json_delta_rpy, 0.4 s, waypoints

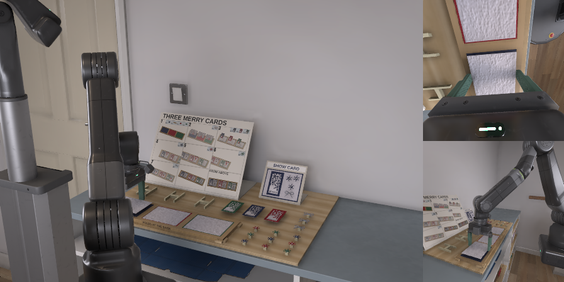R 495 260 43, 0 0 -100, -100 0 0, 101. Base. Camera -761 -711 756, 85 44 -30, 46 -89 -2

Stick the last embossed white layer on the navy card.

{"arm": {"position": {"x": 0.1, "y": 0.3, "z": -9.4}, "rotation": {"roll": -0.1, "pitch": 0.1, "yaw": 0.5}, "grip": 0.96}, "base": {"forward": 0.0, "left": 0.2, "turn_left": 0.0}}
